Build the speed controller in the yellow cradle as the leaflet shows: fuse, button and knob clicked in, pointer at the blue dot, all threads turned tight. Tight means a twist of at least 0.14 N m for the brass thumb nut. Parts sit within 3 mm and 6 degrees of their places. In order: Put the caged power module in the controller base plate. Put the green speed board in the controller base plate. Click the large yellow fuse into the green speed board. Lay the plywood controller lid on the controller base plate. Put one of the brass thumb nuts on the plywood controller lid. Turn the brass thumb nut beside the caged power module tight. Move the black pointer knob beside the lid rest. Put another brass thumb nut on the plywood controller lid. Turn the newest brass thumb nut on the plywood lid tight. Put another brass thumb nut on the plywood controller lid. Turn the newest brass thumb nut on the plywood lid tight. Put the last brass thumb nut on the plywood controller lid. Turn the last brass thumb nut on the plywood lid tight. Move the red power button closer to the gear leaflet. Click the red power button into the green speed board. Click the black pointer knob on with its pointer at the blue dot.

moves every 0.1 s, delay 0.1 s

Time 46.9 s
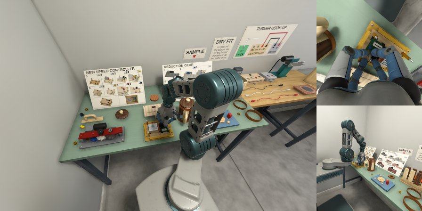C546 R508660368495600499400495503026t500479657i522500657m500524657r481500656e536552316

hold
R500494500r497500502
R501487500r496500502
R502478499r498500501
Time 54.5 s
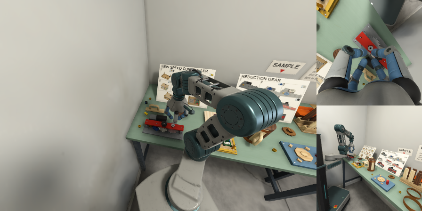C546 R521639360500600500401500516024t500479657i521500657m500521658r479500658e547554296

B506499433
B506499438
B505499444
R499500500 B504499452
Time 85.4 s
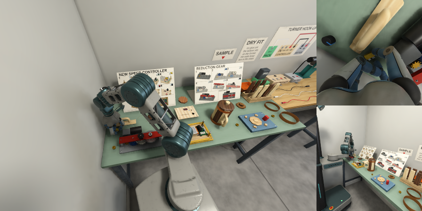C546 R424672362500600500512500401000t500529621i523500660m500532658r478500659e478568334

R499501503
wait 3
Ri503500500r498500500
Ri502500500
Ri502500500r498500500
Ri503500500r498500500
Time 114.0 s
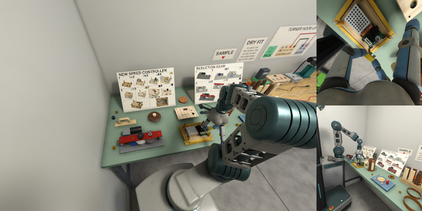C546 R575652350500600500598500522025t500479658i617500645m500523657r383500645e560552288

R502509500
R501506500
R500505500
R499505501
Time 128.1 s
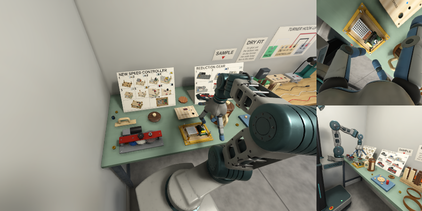C546 R568637353500600500598500519032t500474658i624500638m500526657r376500638e561552284

hold
Rt500496501i499500501m500503501r501500501
Rt500480506i492500507m500519506r508500507
Rt500459506i481500514m500544506r519500514
Rt500445500i474500516m500557500r526500516
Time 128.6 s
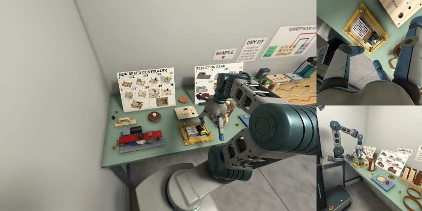C546 R568637353500600500598500519054t500462662i620500642m500536661r380500642e560552284

Rt500452494i477500513m500550495r523500513
Rr515500507
Ri493500503
Rm500505498
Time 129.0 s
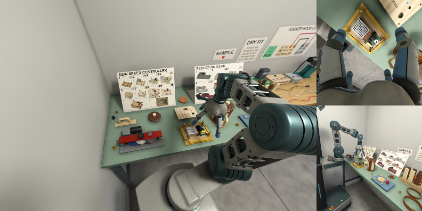C546 R568637353500600500598500519160t500408658i595500657m500590659r405500657e560552284

hold
R499500504
R496500510500499500500
R494501516500494500500
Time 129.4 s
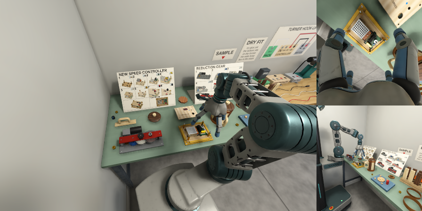C546 R568637354500600500598500519160t500407657i593500657m500593658r406500657e560552285

R492501521500487500500
R490502525501480500500
R489502526501474500500
R489503525500470500500
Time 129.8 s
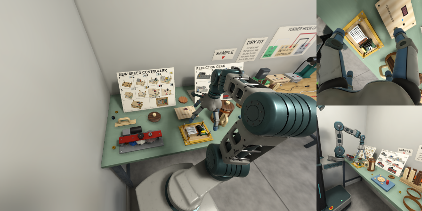C546 R564638363500600500591500541160t500407657i593500657m500593658r406500657e560552293

R490503525500469500500
R491504525500468500500
R491504523501468500500
R491505523501468500500
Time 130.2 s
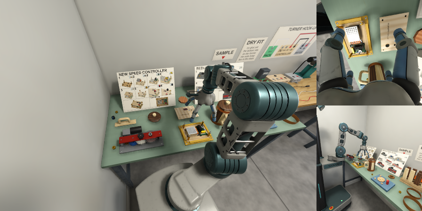C546 R560639373500600499563501577160t500407657i593500657m500593658r406500657e559552304

R490506523501468500500
R490508525500469500500
R490509526500468500500
R489512527501469500500
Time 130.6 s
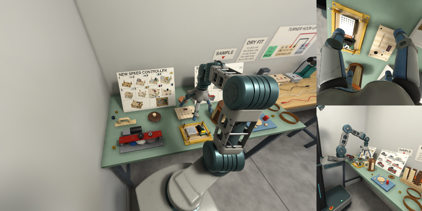C546 R556642384500600499521501598160t500407657i593500657m500593658r406500657e558554314

R488516530501471500500e496512530
R488520529501478500500
R490522525500487500500
R493520518
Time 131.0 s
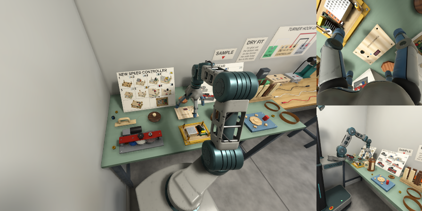C546 R551649396500600499483501599160t500406657i593500657m500593658r406500657e555559327

R496516509501499500500
R500511501
hold
hold
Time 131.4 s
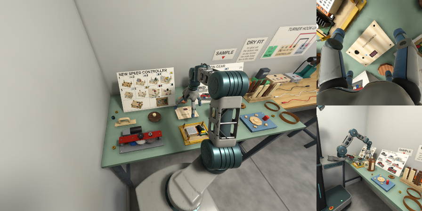C546 R550655399500600499481500598160t500406657i593500657m500593658r406500657e554562333

hold
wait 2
Rt500505500m500501498
hold
Rt500506500m500500499
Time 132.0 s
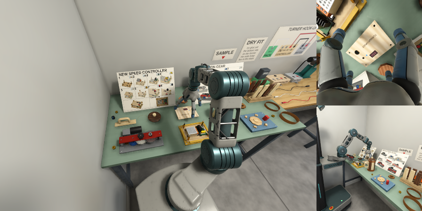C546 R550655399500600500481500598160t500409658i593500657m500593657r406500657e554562333

Rt500509500m500496500
Rt500510500m500495501
Rt500511500m500494501
Rt500509500m500494501
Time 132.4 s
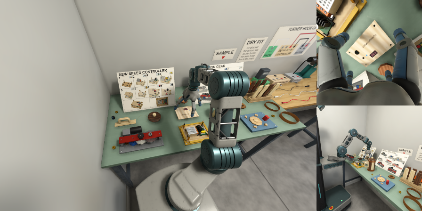C546 R550655399500600500481500598150t500420658i593500657m500590657r406500657e554562333

Rm500494501
Rm500494501
Rm500494500
Rm500494500
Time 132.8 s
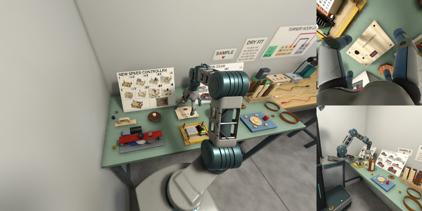C546 R550655399500600500481500598137t500428658i593500657m500583658r406500657e554562333

Rm500495500
R500501500
R499506500m500497500
R499512500m500497500
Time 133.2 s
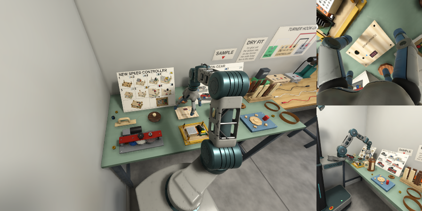C546 R550656399500600500481500598131t500428658i593500657m500578658r406500657e554562333

R499518500m500497500
R500522500m500497500
R500523499m500497500
R500521500
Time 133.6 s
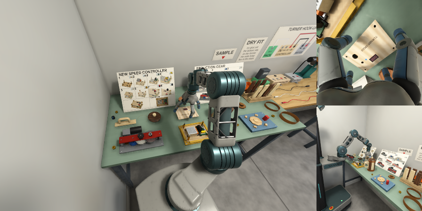C546 R550664399500600499481500598128t500428658i593500657m500574658r406500657e554563336

R500517500
R500511500
R500506500
hold
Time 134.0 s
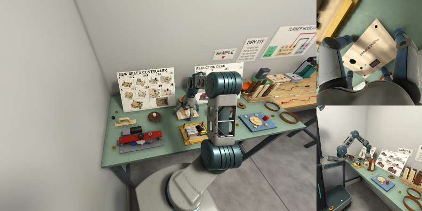C546 R550670399500600500481500598126t500428658i593500657m500573658r406500657e554566338

hold
hold
Rt500511500i488500500m500489500r513500500
hold
Rt500511500i489500500m500489500r512500500
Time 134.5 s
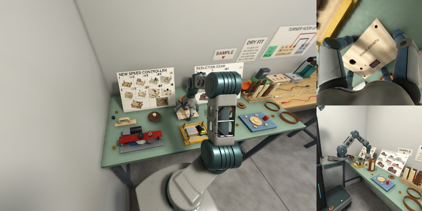C546 R550670399500600500481500598116t500433658i588500658m500568658r412500658e554566339

Rt500498500i502500500m500489500r498500500
Rt500503500i493500503m500496500r507500503
Rt500510499i482500504m500488499r518500504
Rt500518498i472500504m500480498r529500504
Rt500518498i470500503m500477497r531500503
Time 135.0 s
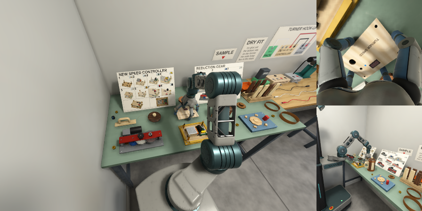C546 R550670399500600500481500598107t500436657i586500658m500562658r414500657e554566339

Rm500476497
Ri471499504
Ri471499504
Ri471499504r529499504
hold
R500496500
R500490500
R500483497
R501477494i471499504r529499503
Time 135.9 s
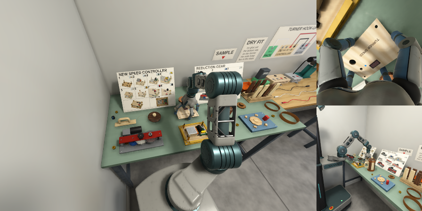C546 R550668399500600500481500598106t500437657i586500657m500562658r415500657e554565338

R503471487i471499504r529499503
R504467478i471499504r529499503
R506466469i471498504r529498504
R507468461i471498504r529498504
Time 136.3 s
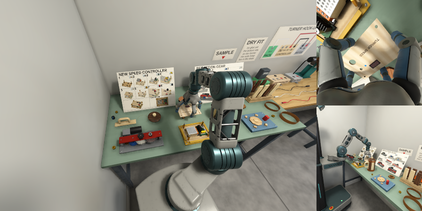C546 R551657393500600500481500598106t500437657i586500657m500562658r415500657e555560329

R509473455i471498504r529498504
R509480452i471498504r529498504
R509488452i471498504r529498504e511493453
R509495454i471498504r529498504e511495457
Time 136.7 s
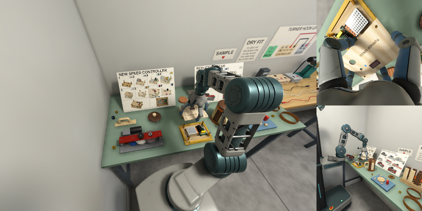C546 R554645376500600501481499598106t500437657i586500657m500562658r415500657e558553308

R508502459i471498504r529498503
R506507468i471498504r529498503
R504511479t500517499i471498504r529498504
R502511490i471498504r529498504
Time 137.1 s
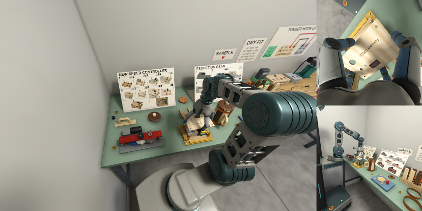C546 R557646359500600501481499598106t500437657i586500657m500562658r415500657e562552292

R500509498i471497504r529497504
Ri471497504r529497504
Ri471497504r529497504
Ri471497504r529497504
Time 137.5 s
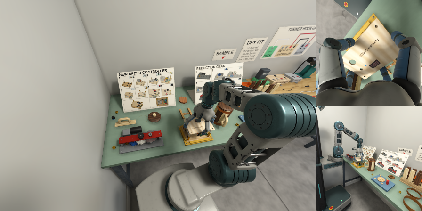C546 R558650356500600500481500598106t500437657i586500657m500562658r415500657e562552292

Ri471497504r529497504
Ri471497504r529497503
Ri472497504r529497503
Ri472497504r528497504
Ri472497504r528497504
Ri472497504r528497504
Ri472497504r528497504
R500502500i472496504r528496504
R500506500499501500500i472496504r528496503
R500510500i472496504r528496503
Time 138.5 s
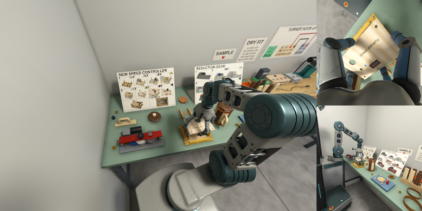C546 R558650356500600500481500598106t500437657i586500657m500562658r415500657e562552292

R499512500499500500500i472496504r528496504
R499511500i472496504r528496504
R500509500i472496504r528496504
R501507500i472496504r528496504
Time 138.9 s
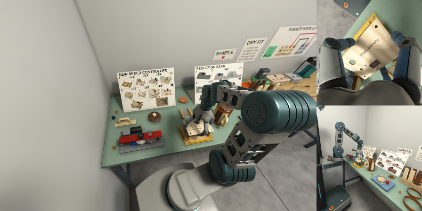C546 R558654356500600498482502598106t500437657i586500657m500562658r415500657e562552295

R500506500i472496504r528496504
R500505500i472496504r528496504
R500504500i472496504m500477497r528496504
R500503500i472496504r528496504
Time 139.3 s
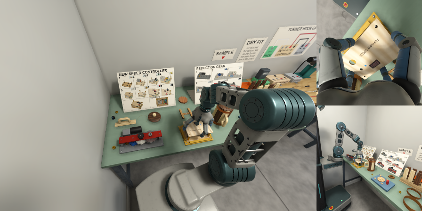C546 R558657356500600498482501598106t500437657i586500657m500562658r415500657e562552297

Ri472496504r528496504
Ri472496504r528496504
Ri472495504r528495504
Ri472495504r528495504
R500501500i472495504r528495504
R500505500i472495504r528495504
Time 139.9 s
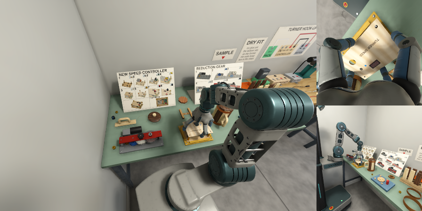C546 R558658356500600498482501598106t500437657i586500657m500562658r415500657e561553297

R500507500i472495504r528495504
R500507500i472495504r528495504
R500504500i472495504r528495504
R500502500i472495504r528495504
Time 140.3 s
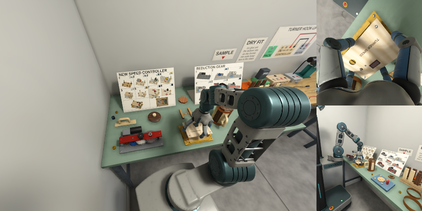C546 R558660356500600498482502598106t500437657i586500657m500562658r415500657e561553299

Ri472495504m500478498r528495504
Ri472495504r528495504
Ri472495504r528495504
Rt500508500i486498503m500489500r514498503
Rt500499500i499500500m500499500r499500500
Rt500498500i502500500m500502500r498500500
Rt500496500i504500500m500504500r496500500
Rt500484500i507500501m500517500r492500501
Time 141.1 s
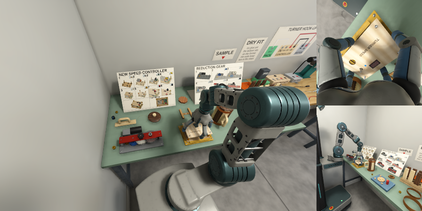C546 R558661356500600499482501598110t500434657i588500657m500564658r412500657e561553299

Rt500473499m500528499
Rt500480499m500522499r497500500
Rt500491500m500512499
Ri499500500r501500500
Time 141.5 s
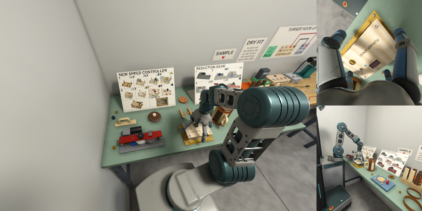C546 R558661356500600498482501598159t500410657i594500658m500588658r406500658e561553299

Ri498500500r502500500
R500497500i495500500r504500500
R500490500
R500484500
R500480500
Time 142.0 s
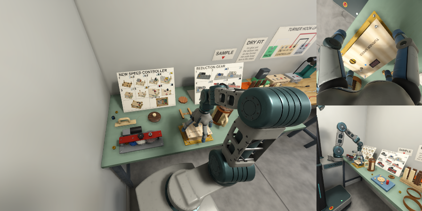C546 R558659356500600499482501598160t500410658i590500658m500590657r410500658e561553298

R500484500
R500492500
R500498500
hold
